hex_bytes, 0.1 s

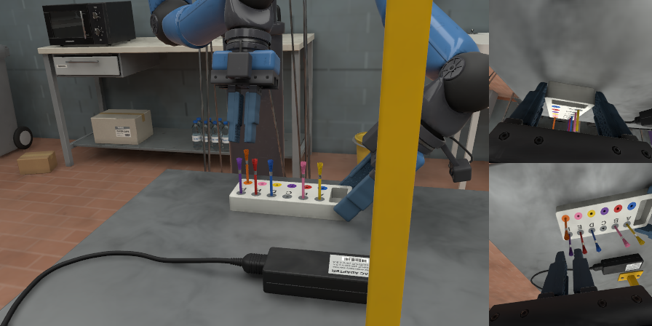R -13 199 632, -10 93 -37, 96 0 -27, 13. L 141 290 587, -61 77 17, -27 0 -96, 70. Camera 312, -2 36 93, 100 5 0

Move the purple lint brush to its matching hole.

7AF7F883D80E87E7FCDB3800800800800800800677
